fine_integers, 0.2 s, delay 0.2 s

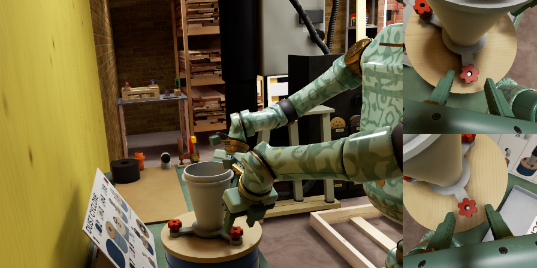R 505 -162 1008, 39 35 -85, 65 -76 -1, 51. L 511 27 1011, 13 -51 -85, -97 -24 -1, 51. Base. Camera 708 828 1436, -15 -96 -24, -98 16 -6
50499,-16246,100783,-26702,-9877,-7470,5069,51079,2726,101062,21504,-16905,6271,5061,0,0,0

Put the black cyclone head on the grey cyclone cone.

50733,-21886,99910,-25819,-12878,-5756,6081,47778,8388,106306,22623,-15408,6925,8946,1,8,0
